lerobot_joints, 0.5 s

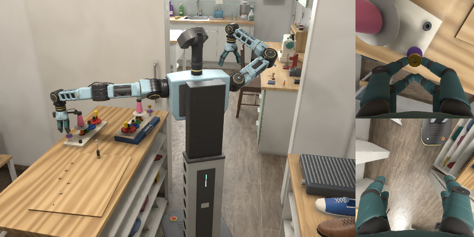R joints 139 67 -106 102 -64 115 128, 392 -328 397, 0 0 -100, 0 100 0, 112, tips 19 -66 131, 19 66 131, -19 66 131, -19 -66 131. L joints 44 93 -65 47 -74 76 130, 268 750 95, 0 0 -100, -100 4 0, 18, tips 19 17 130, 19 -18 131, -19 -6 127, -19 6 127. Torso joints 753. Base. Camera -1524 480 979, 88 -21 -43, -23 -97 -1
{"right_j1.pos": 139.3, "right_j2.pos": 66.8, "right_j3.pos": -105.6, "right_j4.pos": 101.8, "right_j5.pos": -64.2, "right_j6.pos": 115.2, "right_j7.pos": 128.2, "right_grip.pos": 100, "right_thumb_x.pos": 18.6, "right_thumb_y.pos": -65.9, "right_thumb_z.pos": 131.1, "right_index_x.pos": 18.6, "right_index_y.pos": 65.7, "right_index_z.pos": 131.2, "right_middle_x.pos": -18.6, "right_middle_y.pos": 65.7, "right_middle_z.pos": 131.2, "right_ring_x.pos": -18.6, "right_ring_y.pos": -65.7, "right_ring_z.pos": 131.2, "left_j1.pos": 43.8, "left_j2.pos": 93.2, "left_j3.pos": -65.1, "left_j4.pos": 47.0, "left_j5.pos": -73.5, "left_j6.pos": 76.0, "left_j7.pos": 130.0, "left_grip.pos": 17, "left_thumb_x.pos": 18.8, "left_thumb_y.pos": 16.9, "left_thumb_z.pos": 130.3, "left_index_x.pos": 18.6, "left_index_y.pos": -17.7, "left_index_z.pos": 130.8, "left_middle_x.pos": -18.6, "left_middle_y.pos": -5.6, "left_middle_z.pos": 126.9, "left_ring_x.pos": -18.6, "left_ring_y.pos": 5.6, "left_ring_z.pos": 126.9, "t1.pos": 752.8, "forward.pos": 0.0, "left.pos": 0.0, "turn_left.pos": 0.0}

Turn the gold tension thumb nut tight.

{"right_j1.pos": 139.5, "right_j2.pos": 67.0, "right_j3.pos": -105.5, "right_j4.pos": 102.0, "right_j5.pos": -64.1, "right_j6.pos": 115.3, "right_j7.pos": 128.3, "right_grip.pos": 100, "right_thumb_x.pos": 18.6, "right_thumb_y.pos": -65.8, "right_thumb_z.pos": 131.2, "right_index_x.pos": 18.6, "right_index_y.pos": 65.7, "right_index_z.pos": 131.2, "right_middle_x.pos": -18.6, "right_middle_y.pos": 65.7, "right_middle_z.pos": 131.2, "right_ring_x.pos": -18.6, "right_ring_y.pos": -65.7, "right_ring_z.pos": 131.2, "left_j1.pos": 42.8, "left_j2.pos": 93.4, "left_j3.pos": -62.9, "left_j4.pos": 51.0, "left_j5.pos": -74.9, "left_j6.pos": 76.2, "left_j7.pos": 59.2, "left_grip.pos": 3, "left_thumb_x.pos": 18.7, "left_thumb_y.pos": 2.3, "left_thumb_z.pos": 124.5, "left_index_x.pos": 18.6, "left_index_y.pos": 5.2, "left_index_z.pos": 120.8, "left_middle_x.pos": -18.6, "left_middle_y.pos": 6.0, "left_middle_z.pos": 121.0, "left_ring_x.pos": -18.6, "left_ring_y.pos": -6.0, "left_ring_z.pos": 121.0, "t1.pos": 752.9, "forward.pos": 0.0, "left.pos": 0.0, "turn_left.pos": 0.0}
